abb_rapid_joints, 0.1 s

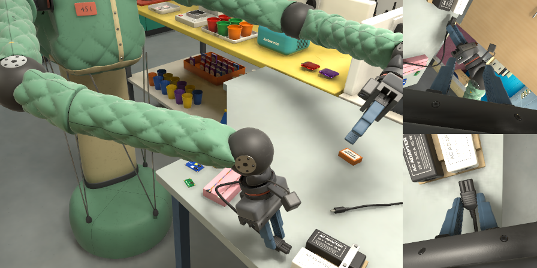R joints 83 9 -89 55 -100 65 -153, 1051 80 45, 28 20 -94, 34 -93 -9, 23. L joints 77 39 -64 61 124 -70 48, 1034 269 231, 17 -83 -52, 48 -39 79, 44. Torso joints 696. Camera 1412 -287 639, -72 39 -57, 48 88 0
T_ROB_R: MoveAbsJ [82.7,9.5,-89.5,55.0,-99.8,65.3,-152.6], vmax, fine, tool0;
T_ROB_R: g_MoveTo 22.8;
T_ROB_L: MoveAbsJ [76.7,39.3,-64.2,61.3,123.7,-70.4,47.5], vmax, fine, tool0;
T_ROB_L: g_MoveTo 43.9;
Set_torso [696.1];

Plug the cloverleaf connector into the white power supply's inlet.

T_ROB_R: MoveAbsJ [83.4,8.7,-91.8,55.2,-102.8,65.2,-152.4], vmax, fine, tool0;
T_ROB_R: g_MoveTo 0.1;
